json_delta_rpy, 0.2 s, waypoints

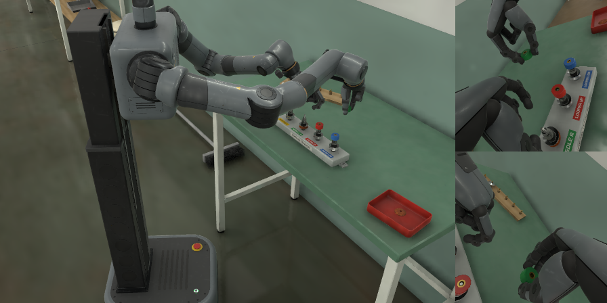R 691 25 157, -1 0 -100, 48 88 0, 19, tips 17 26 123, 25 62 125, 6 62 124, -14 43 56. L 568 101 116, 0 -8 -100, -99 16 -1, 25, tips 17 -18 108, 27 -75 109, 6 -44 74, -13 -40 66. Base. Camera 247 -1312 946, 2 81 -58, 100 -4 -1

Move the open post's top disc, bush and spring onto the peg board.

{"right": {"position": {"x": -0.3, "y": 0.3, "z": 0.1}, "rotation": {"roll": -0.1, "pitch": -0.4, "yaw": 0.4}, "grip": 0.05, "thumb": {"thumb_x": 2.0, "thumb_y": 13.7, "thumb_z": -3.1}, "index": {"index_x": -1.0, "index_y": -8.8, "index_z": -2.8}, "middle": {"middle_x": 0.0, "middle_y": -4.4, "middle_z": -1.7}, "ring": {"ring_x": 0.1, "ring_y": 0.1, "ring_z": 0.4}}, "left": {"position": {"x": 1.0, "y": 0.2, "z": -16.5}, "rotation": {"roll": 0.2, "pitch": -0.1, "yaw": -0.2}, "thumb": {"thumb_x": 0.1, "thumb_y": -0.1, "thumb_z": 0.0}, "index": {"index_x": -0.7, "index_y": -0.1, "index_z": -0.1}, "middle": {"middle_x": 0.0, "middle_y": -0.1, "middle_z": -0.3}, "ring": {"ring_x": -0.2, "ring_y": 0.0, "ring_z": -0.3}}, "base": {"forward": -0.1, "left": 0.0, "turn_left": 0.0}}
